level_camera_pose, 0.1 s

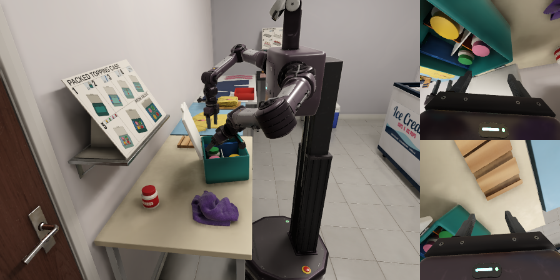R -16 574 1431, 0 100 0, 52 0 85, 68. L -5 537 1073, -48 73 48, -71 0 -71, 83. Base. Camera 736, -2 43 90, 100 5 0
R496643608500600500552500585068 L499634518452573548429500429083 B500500500

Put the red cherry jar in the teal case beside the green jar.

L491635506452574546430500428083
